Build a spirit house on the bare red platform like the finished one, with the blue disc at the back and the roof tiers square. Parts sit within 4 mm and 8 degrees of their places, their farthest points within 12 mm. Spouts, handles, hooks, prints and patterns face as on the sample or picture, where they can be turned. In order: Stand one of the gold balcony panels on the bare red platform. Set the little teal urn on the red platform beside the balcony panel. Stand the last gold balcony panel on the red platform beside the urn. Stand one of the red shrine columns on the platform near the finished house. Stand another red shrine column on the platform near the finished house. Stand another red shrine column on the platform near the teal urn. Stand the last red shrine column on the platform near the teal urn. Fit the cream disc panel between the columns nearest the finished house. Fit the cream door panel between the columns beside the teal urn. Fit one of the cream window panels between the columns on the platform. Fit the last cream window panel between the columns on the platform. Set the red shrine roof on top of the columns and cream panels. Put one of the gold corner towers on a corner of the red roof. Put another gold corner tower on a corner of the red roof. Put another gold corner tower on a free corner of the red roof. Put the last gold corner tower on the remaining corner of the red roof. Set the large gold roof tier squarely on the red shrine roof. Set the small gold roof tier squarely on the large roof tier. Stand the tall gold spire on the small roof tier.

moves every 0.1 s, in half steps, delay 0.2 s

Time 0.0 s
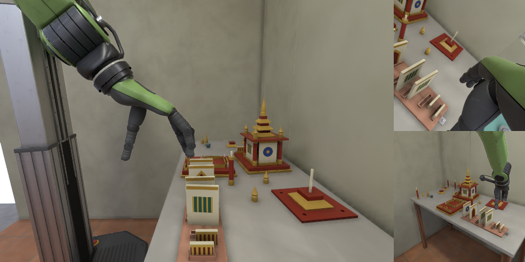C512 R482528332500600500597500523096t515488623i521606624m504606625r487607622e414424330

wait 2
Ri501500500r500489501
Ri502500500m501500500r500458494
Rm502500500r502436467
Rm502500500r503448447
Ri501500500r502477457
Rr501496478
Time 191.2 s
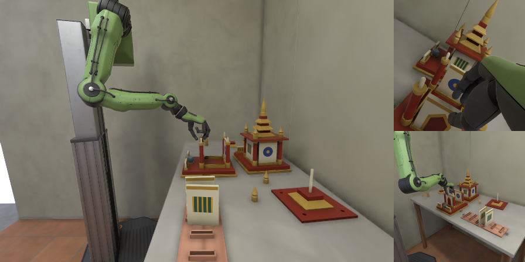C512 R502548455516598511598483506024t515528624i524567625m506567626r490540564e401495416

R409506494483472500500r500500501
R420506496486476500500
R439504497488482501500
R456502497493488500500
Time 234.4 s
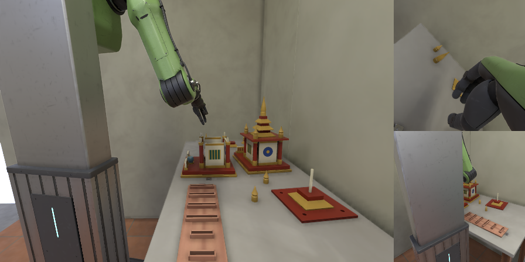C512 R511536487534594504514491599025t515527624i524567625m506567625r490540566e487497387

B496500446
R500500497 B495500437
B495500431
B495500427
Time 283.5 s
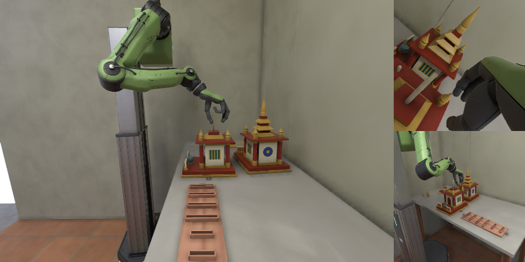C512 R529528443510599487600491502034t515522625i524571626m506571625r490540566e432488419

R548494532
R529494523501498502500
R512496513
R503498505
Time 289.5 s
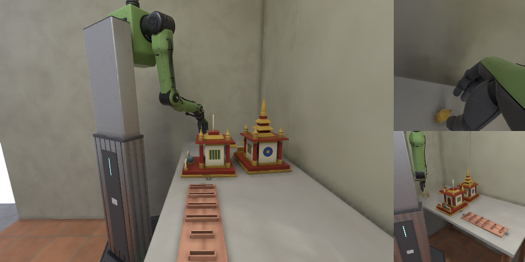C512 R511572577500600500547500588035t515522625i523572626m506571625r490540566e465502494

hold
hold
hold
R502500499
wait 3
R499514498
R499530498
R500536500500500500500
R500536500
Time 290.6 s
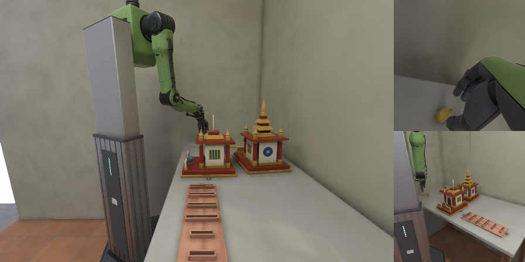C512 R511575576500600500547500588035t515522625i523572626m506571625r490540566e466502495

R500530500
R500524500
R500520500
R500516500
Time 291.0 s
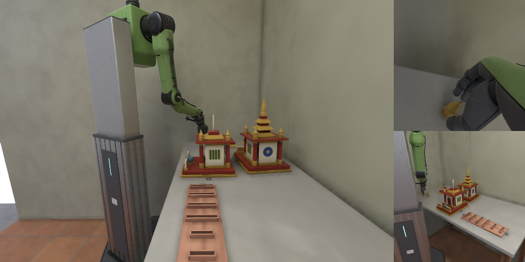C512 R511581577500600500547500588035t515522625i523572626m506571625r490540566e468502497

R500510500
hold
hold
hold
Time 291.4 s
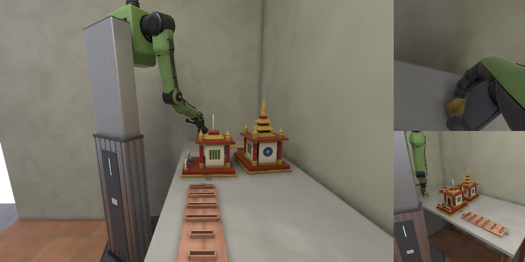C512 R511584577500600500547500588035t515522625i523572626m506571625r490540566e469501498

Rt500510500i500491500m500491500
Rt500513500i500487500m500488500
Ri500487500m500488500
Rt500506499i500497499m500497499
Rt501510497i499496498m500497498r500500498
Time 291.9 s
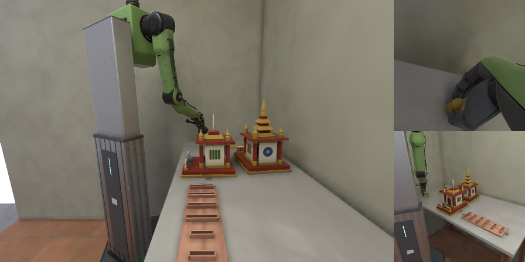C512 R511584577500600500547500588014t515532625i524561626m506561626r490540566e469501498

Rt502515495i499495498m500495497r500500497
Ri499493498
Rt501512496r500500497
Rt501512496i499491497m500493497r500500497
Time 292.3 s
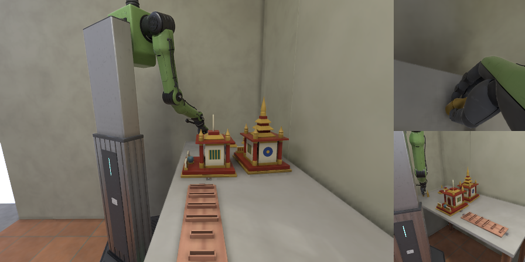C512 R511584577500600500547500588011t515535624i524562626m506561625r490540563e469501498

hold
Rr500500497
R500492500
R500480500
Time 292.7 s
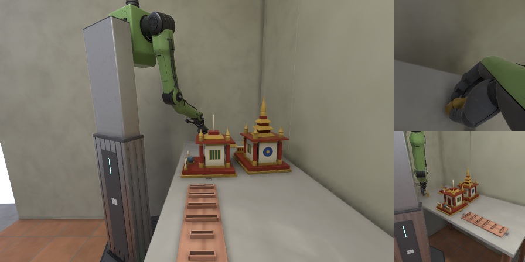C512 R511584577500600500547500588011t515535624i524561625m507561625r490540560e469501498

R499462498t501513496i498493498r500501498
R499446496
R501434487500502500500
R501430477500504500500r500501499
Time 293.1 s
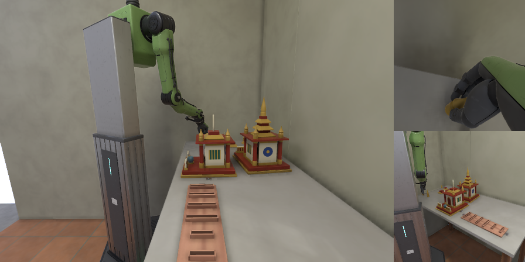C512 R511576576500600500547500588011t515535624i524561625m507560625r490541557e466502495

R502428464500506500500
R501430453500508500500
R500434441502510499500t502513496r500501499
R499438430503512500500
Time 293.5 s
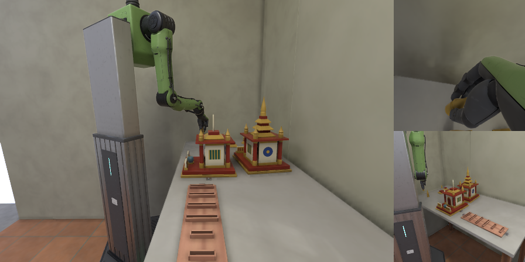C512 R511561569500600501551499586011t515535624i524561625m507560625r490542556e462504485

R499444420504516499500
R500452411504518499500
R499460412507518500500
R499470420507518500500
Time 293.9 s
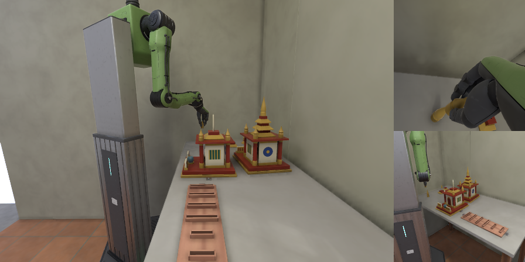C512 R510548552501600504560496580011t515535624i524561625m507560625r490543556e458503467

R499480434507514500500
R501488453506510501500
R500494473504506502500
R500498490
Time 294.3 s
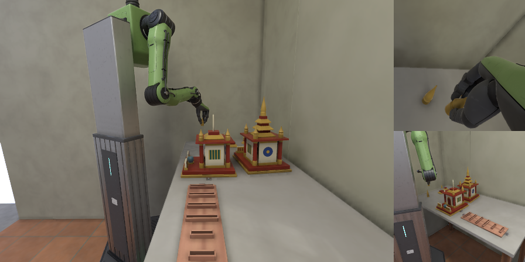C512 R510543537501600510568492572011t515535624i524561625m507560625r490543556e458498450

R502500499500500500500
hold
R500502500
B499500495
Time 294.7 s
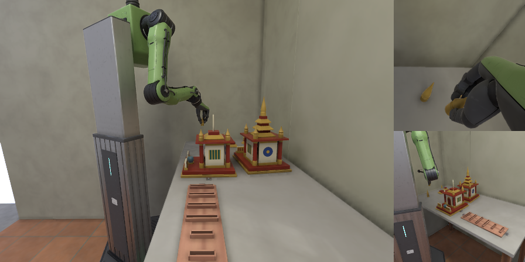C512 R510543536501599510569492572011t515535624i524561625m507560625r490543556e459498448

B495500482
B489500465
R499498496 B484501449
B482501439
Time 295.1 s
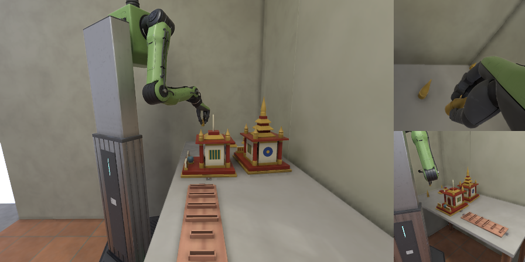C512 R512543527502600510574492567011t515535624i524561625m507560625r490543556e455498444

B482501438
B483501443
B486501454
B490500469
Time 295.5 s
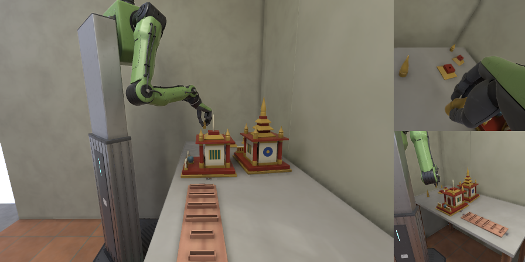C512 R512543505503599510584492553011t515535624i524561625m507560625r490543556e442498431

hold
R502500503
hold
hold
